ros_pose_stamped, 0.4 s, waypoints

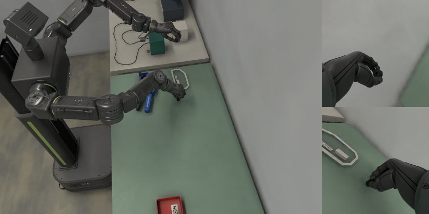R 663 -83 43, 6 0 -100, 100 1 6, 5, tips 13 29 105, 20 46 106, 4 49 106, -8 35 48, -18 35 43. L 686 113 251, 63 -10 -77, -69 38 -62, 17, tips 12 -24 104, 20 -54 105, 5 -53 105, -9 -36 47, -18 -35 43. Base. Camera 538 -912 1080, 2 60 -80, 99 -12 -6
right_pose: {position: {x: 0.6634, y: -0.0834, z: 0.0432}, orientation: {x: 0.703, y: 0.710, z: 0.022, w: 0.023}}
right_gripper: {position: 0.0055}
right_thumb: {thumb_x: 0.0126, thumb_y: 0.0293, thumb_z: 0.1047}
right_index: {index_x: 0.0200, index_y: 0.0459, index_z: 0.1059}
right_middle: {middle_x: 0.0045, middle_y: 0.0487, middle_z: 0.1060}
right_ring: {ring_x: -0.0083, ring_y: 0.0352, ring_z: 0.0480}
right_little: {little_x: -0.0185, little_y: 0.0348, little_z: 0.0430}
left_pose: {position: {x: 0.6864, y: 0.1130, z: 0.2506}, orientation: {x: -0.510, y: 0.790, z: -0.228, w: 0.254}}
left_gripper: {position: 0.0171}
left_thumb: {thumb_x: 0.0124, thumb_y: -0.0236, thumb_z: 0.1042}
left_index: {index_x: 0.0202, index_y: -0.0536, index_z: 0.1049}
left_middle: {middle_x: 0.0053, middle_y: -0.0531, middle_z: 0.1052}
left_ring: {ring_x: -0.0089, ring_y: -0.0360, ring_z: 0.0472}
left_little: {little_x: -0.0183, little_y: -0.0347, little_z: 0.0428}
base: {forward: 0.0000, left: 0.0000, turn_left: 0.000}

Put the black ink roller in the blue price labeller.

right_pose: {position: {x: 0.6215, y: -0.0373, z: 0.0914}, orientation: {x: 0.702, y: 0.711, z: 0.022, w: 0.028}}
right_gripper: {position: 0.0000}
right_thumb: {thumb_x: 0.0142, thumb_y: 0.0385, thumb_z: 0.1024}
right_index: {index_x: 0.0189, index_y: 0.0415, index_z: 0.1046}
right_middle: {middle_x: 0.0044, middle_y: 0.0410, middle_z: 0.1021}
right_ring: {ring_x: -0.0084, ring_y: 0.0356, ring_z: 0.0476}
right_little: {little_x: -0.0183, little_y: 0.0352, little_z: 0.0426}
left_pose: {position: {x: 0.6861, y: 0.1133, z: 0.2509}, orientation: {x: -0.510, y: 0.790, z: -0.228, w: 0.255}}
left_gripper: {position: 0.0018}
left_thumb: {thumb_x: 0.0140, thumb_y: -0.0375, thumb_z: 0.1003}
left_index: {index_x: 0.0184, index_y: -0.0458, index_z: 0.1023}
left_middle: {middle_x: 0.0051, middle_y: -0.0464, middle_z: 0.1024}
left_ring: {ring_x: -0.0091, ring_y: -0.0362, ring_z: 0.0471}
left_little: {little_x: -0.0180, little_y: -0.0347, little_z: 0.0428}
base: {forward: -0.0004, left: 0.0002, turn_left: 0.000}
